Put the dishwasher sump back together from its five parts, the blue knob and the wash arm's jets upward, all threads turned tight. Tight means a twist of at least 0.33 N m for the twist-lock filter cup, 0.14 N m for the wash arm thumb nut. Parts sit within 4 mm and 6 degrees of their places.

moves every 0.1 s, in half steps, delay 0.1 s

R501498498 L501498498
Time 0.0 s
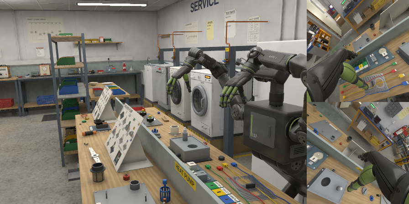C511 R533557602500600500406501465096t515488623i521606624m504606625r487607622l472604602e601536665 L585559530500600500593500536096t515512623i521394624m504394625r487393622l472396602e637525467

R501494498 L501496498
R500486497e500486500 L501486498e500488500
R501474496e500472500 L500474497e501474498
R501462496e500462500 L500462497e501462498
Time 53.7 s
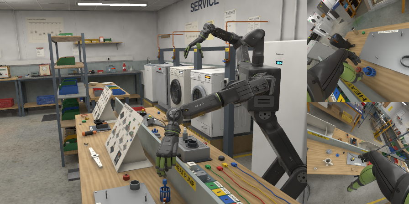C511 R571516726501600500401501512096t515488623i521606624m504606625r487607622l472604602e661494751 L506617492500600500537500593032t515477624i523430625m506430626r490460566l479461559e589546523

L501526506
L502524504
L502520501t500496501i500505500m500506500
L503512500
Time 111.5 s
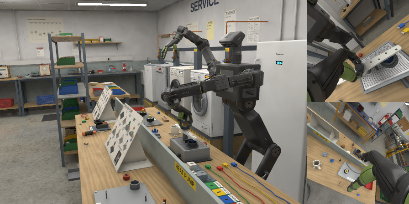C511 R531516750501600500405501470096t515488623i521606624m504606625r487607622l472604602e602494810 L541611620498600502402499479023t514472624i524434625m506434625r490457556l478458551e587547604

L503496500498546499500
hold
L503496500497502500500t500484495i498508498
Lt499488497i498506499m500508498
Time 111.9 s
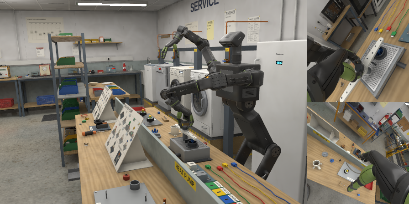C511 R531516750501600500405501470096t515488623i521606624m504606625r487607622l472604602e602494810 L541611620499600502402499517023t514472624i524434625m506434625r490457556l478458551e586545606

L503496500499502502500t500493498i499503499m500504498
L503496500500504500500t500499500i501500500m500501500
Lt500501500i501498500m500498500
L503498500500500500500t500503500i501496500m500496500
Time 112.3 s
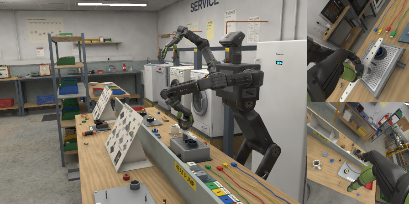C511 R531516750501600500405501470096t515488623i521606624m504606625r487607622l472604602e602494810 L541611620499600501402499519025t514473624i524433625m506433625r490457556l478458551e586545607

L503498500499478502500t500505500i500494500m500494500r500501502l500501501
L503498500499434502500t500506500m500495500r500503503l500502504e505512494
L504500498502402501500t501504500i499498500r500502506l501503504
L503500497503392500500t501501500r500500504l501501505e525514466
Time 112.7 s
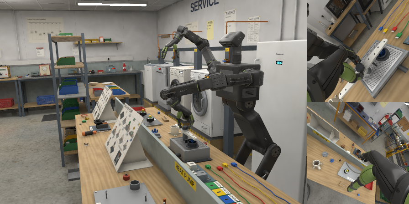C511 R531516751501600500405501470096t515488623i521606624m504606625r487607622l472604602e602494810 L541610621499600500400499498035t514478624i525427625m506428625r490458558l478459552e586546606

L504500498503392500500r500500503
L504500498500392500500r500500502l501500503
Re500500497 L506500499502390501500r500500502l501501502e567502431
L504498498502390501500m501500500r500500502l500500502
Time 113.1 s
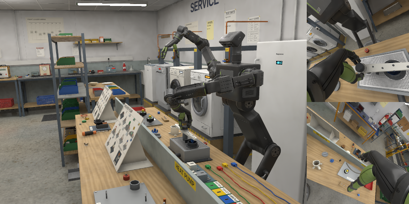C511 R531516750501600500405501470096t515488623i521606624m504606625r487607622l472604602e602494810 L541611621499600500432500427037t515479624i524427625m506427625r490459562l478461557e594549596

L504498498502392501500r500500502l500500502e585492433
L503498500502392501500r500500502
L503498500502392501500e585482451
L504498501502396501500r500501501
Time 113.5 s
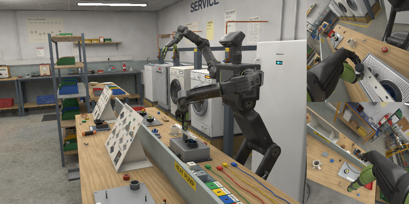C511 R531515750501600500405501470096t515488623i521606624m504606625r487607622l472604602e603494810 L541611620500600500506500400037t515479624i524427625m507427625r490459565l478461559e611547582

L503498503500406503500e560468475
L502498504500424503500
L502496504502438501500e520448498
L503496503502442501500
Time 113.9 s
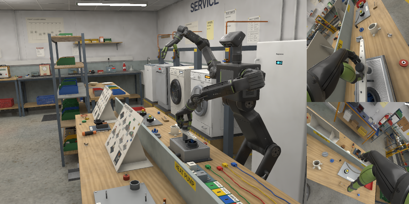C511 R531516750501600500405501470096t515488623i521606624m504606625r487607622l472604602e602494810 L541611620499600500568500427037t515479624i524427625m507427625r490460566l478461560e624541576

L502496501502444501500
L503496503503448500500e496474507
L503498503501450498500e500502500
L502498501500450500500e502524494
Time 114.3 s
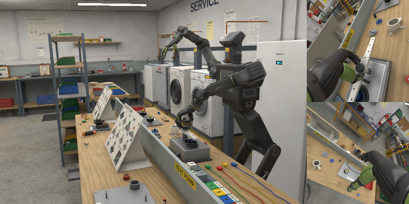C511 R531516750501600500405501470096t515488623i521606624m504606625r487607622l472604602e602494810 L541611621499600501592501460037t515479624i524427625m507427625r490460566l478461560e625531577

L502498501500448500500t500496500i500504500m500505500e501536493
L501498498500432500500t500495500e490556497
L501498498500414500500i500504500m500505500e473554504
L500496500500430500500t500496500i500504500m500505500
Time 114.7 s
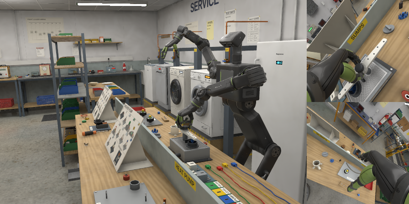C511 R531516750501600500405501470096t515488623i521606624m504606625r487607622l472604602e602494810 L542611621500600501600500501031t515476624i524430625m507430625r490460566l478461560e625538576

L499498502500466500500t500496500i500504500m500506500
Lt500499500i500504500m500501499
L503498500500502500500t500501500i500504500
L506498499500530500500t501497499i499500500m499503499
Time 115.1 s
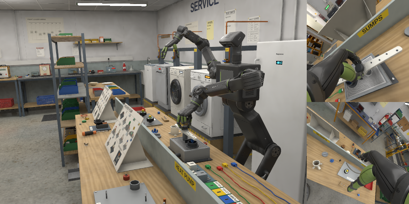C511 R531516750501600500405501470096t515488623i521606624m504606625r487607622l472604602e602494810 L541611621499600501595500533026t514475625i524434625m507433626r490460566l478461560e620542577

L504500501500566500500t501489497i499503499m499508498r500499499l500500499
L503500500500580500500t502482495i499507497m499511497r500500497l501500497
L504498498502574501500t501478494i499511497m500512496
L503498500500566503500r500500497l501499497
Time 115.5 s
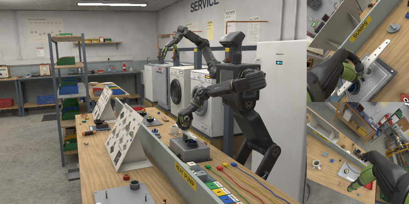C511 R531516750501600500405501470096t515488623i521606624m504606625r487607622l472604602e602494810 L541611621500600500600500495023t516473624i523434625m506434625r490460565l478461559e626542575

L501498498500562503500t500480494r500500497l501499497
L501498498500560500500t499481494
L501498498499562502500t499486496i499507498m500509497r500500497l500500498e492532501
Re497500500 L500498500499568502500t499483495i499508497m500510496r500499497l500500498e487558503
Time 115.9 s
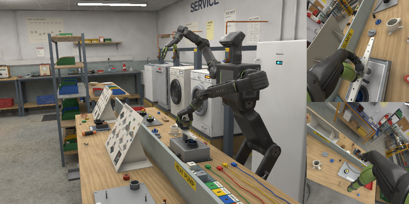C511 R531516750501600500405501470096t515488623i521606624m504606625r487607622l472604602e602494810 L542611621500600501587501450022t516472624i524435625m506434625r490460561l479460555e627542574

L501500498500578500500t498485496i499507498m500509497l500500498e474560510
L501500498500586500500t499481495i499508498m499510496r500499497l500499498
L501500498500592500500t499479494i498509498m499512496l500499498
L501498498500578500500i498509497r500499498
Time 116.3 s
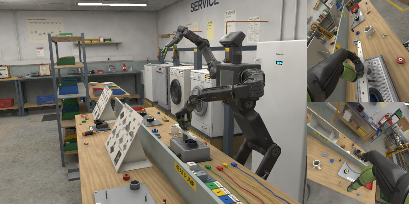C511 R531516750501600500405501470096t515488623i521606624m504606625r487607622l472604602e602494810 L542611621499600501547501412023t516473624i524435625m507434625r490459558l479460553e622552576

L500498500500542500500m500512495l500499499
Lr499498499
hold
hold
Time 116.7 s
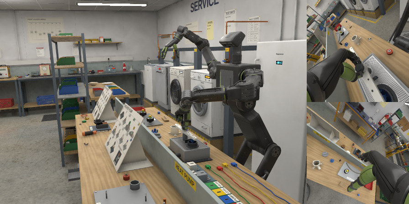C511 R531516750501600500405501470096t515488623i521606624m504606625r487607622l472604602e602494810 L542611621499600502514502401022t516472624i524435625m507435625r490458556l478458551e615555580

L502498501497520500500t498480493
L502498501497540500500
L502498501500546500500
L502498501500546500500e457498527
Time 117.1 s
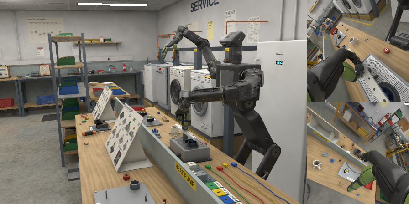C511 R531516750501600500405501470096t515488623i521606624m504606625r487607622l472604602e602494810 L542611621499600501500501400022t515473624i524435625m507435625r490457556l478458551e611555582

L502498501500548500500
L502498501498548499500
L502498501497548500500
L502496501497548500500
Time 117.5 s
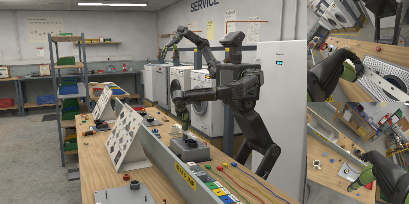C511 R531516750501600500405501470096t515488623i521606624m504606625r487607622l472604602e602494810 L542611621499600502466501406022t515473624i524436625m507435625r490457556l478458551e603555588

L502496501500546500500
L502496501498546499500e468492533
L502496501497548500500t497480494
L503496500497546500500
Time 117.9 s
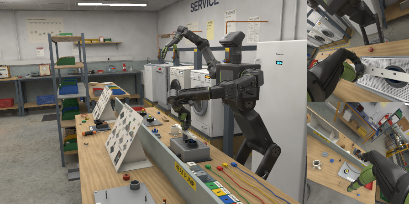C511 R531516750501600500405501470096t515488623i521606624m504606625r487607622l472604602e602494810 L541611621499600501437501423022t517473624i523435625m507435625r490457556l478458551e596555594

L503496500500528500500t494480494i499509498
hold
L504496501500504500500
Lt492480493
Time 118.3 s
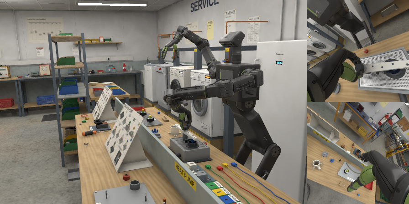C511 R531516750501600500405501470096t515488623i521606624m504606625r487607622l472604602e602494810 L541611621499600501422500437023t518473624i523435625m506435625r490457556l478458551e593554598

hold
hold
hold
L503496500500514500500t494468487i499514495m499516493
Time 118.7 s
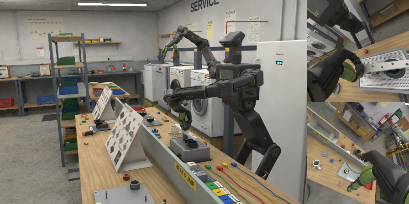C511 R531516750501600500405501470096t515488623i521606624m504606625r487607622l472604602e602494810 L541611621499600501422500438023t518473624i523435625m506436625r490457556l478458551e593554598

L503496500500526500500t496459481i498519493m499520490
L503496500500520500500t497459480m499521490
Lt497458480i497519493m499522489
hold
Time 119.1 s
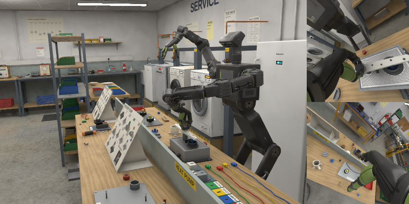C511 R531516750501600500405501470096t515488623i521606624m504606625r487607622l472604602e602494810 L541611620499600501415500447021t518472624i525436625m506436625r490457556l478458551e591554600

hold
L502496504500522500500t497459480m504522489
L501496506500538500500m505523488
L501496506500530500500
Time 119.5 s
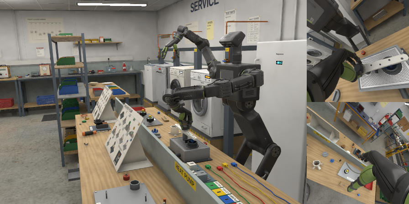C511 R531515750501600500405501470096t515488623i521606624m504606625r487607622l472604602e602494810 L542611620499600501412500452020t515471624i525437625m501436625r490457556l478458551e591554600

L502496504
Lt494460480m505523487
Lm506524486
L502496507500504500500e498492506
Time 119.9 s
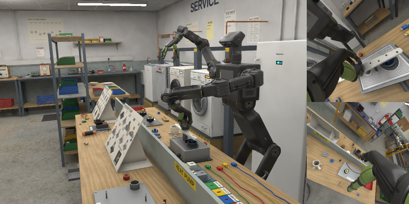C511 R531516750501600500405501470096t515488623i521606624m504606625r487607622l472604602e602494810 L541611620500600501407500463018t518470624i525438625m500437625r490457556l478458551e589554602

L503496505500516500500t492460479m503524487
L503496505499530502500
L502496504500536500500e489486517
L503496505500536500500
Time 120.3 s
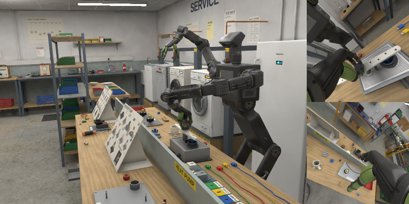C511 R531516750501600500405501470096t515488623i521606624m504606625r487607622l472604602e602494810 L541611620499600501404499473018t520470624i526437625m502437625r490457556l478458551e588553603

L505496504500524500500e491488511
Lt492461480i495521492
hold
hold
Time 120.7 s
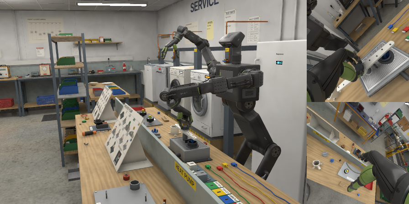C511 R530516750501600500405501470096t515488623i521606624m504606625r487607622l472604602e603495810 L541611621500600501401500488018t518470624i526436625m502438625r490457556l478458551e587550605

L504494501499516502500
L504494501499526502500
L506494499499520502500
hold
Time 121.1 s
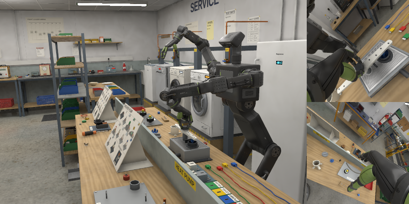C511 R531516750501600500405501470096t515488623i521606624m504606625r487607622l472604602e603495810 L541611621500600501400500496018t520470624i525435625m502438625r490457556l478458551e587550605

hold
L504494498500500500500t495468486i496517494m503517491
L504494498499496502500t496489497i499506499m502506498
L504494498499496502500t500501500i500499500m500499500
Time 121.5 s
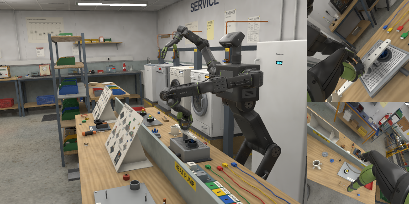C511 R531516750501600500405501470096t515488623i521606624m504606625r487607622l472604602e603495810 L541611621500600501400500497018t521470624i525435625m502439625r490457556l478458551e587550605

L504496498t499503500i500497500m499497500
L504496498500500500500t499505500i500495500m499494500
Lt496509500i499491500m501489500r500502504l500502504
Lt494509500i499494500m504490500r500501504l500501503
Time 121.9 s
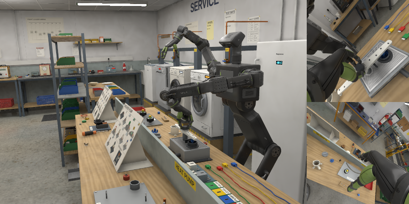C511 R531516750501600500405501470096t515488623i521606624m504606625r487607622l472604602e602495810 L541611621500600501400500495025t522474624i525432625m501436625r490457556l478458551e587550605

Lt494505500i499497500m504494500r500502507l501502506
L503496500t497504500i499497500m503495500l501500503
L504474498t499509500i499490500m502489500r500500504l500500503
L504446498499494502500r500500502l500500502e503462497
